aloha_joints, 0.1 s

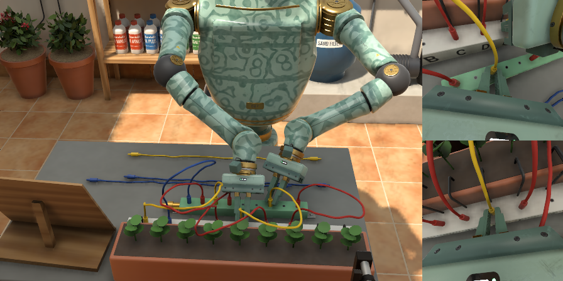R joints 90 3 -121 69 59 -62 115, 642 -20 59, 70 -1 -71, -1 -100 0, 12. L joints 81 31 -110 102 34 -50 91, 542 59 48, 62 -36 -70, -50 -87 0, 12. Torso joints 366. Base. Camera 1610 26 993, -81 -10 -57, -10 99 -3
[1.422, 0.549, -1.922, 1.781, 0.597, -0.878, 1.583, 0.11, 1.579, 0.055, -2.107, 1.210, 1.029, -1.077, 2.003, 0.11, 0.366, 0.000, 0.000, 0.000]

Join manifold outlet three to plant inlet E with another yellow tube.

[1.423, 0.548, -1.922, 1.778, 0.599, -0.874, 1.580, 0.21, 1.580, 0.056, -2.108, 1.213, 1.020, -1.081, 2.011, 0.24, 0.366, 0.000, 0.000, 0.000]
